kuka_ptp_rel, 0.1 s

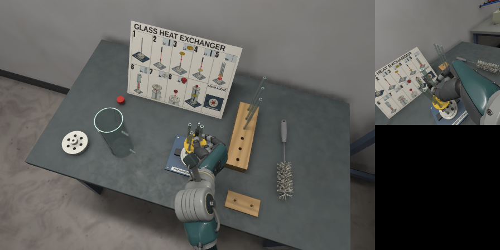R joints 35 43 -26 107 20 -62 105, 675 -216 263, 65 54 -53, 64 -77 0, 0, tips 15 35 124, 16 55 126, 6 45 64, -10 42 56, -22 41 51. Torso joints 664. Base. Camera 375 -235 918, 45 9 -89, 29 -96 4

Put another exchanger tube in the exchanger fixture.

PTP_REL {A1 -1.14, A2 -0.40, A3 0.00, A4 -0.47, A5 -1.19, A6 1.31, A7 0.27}
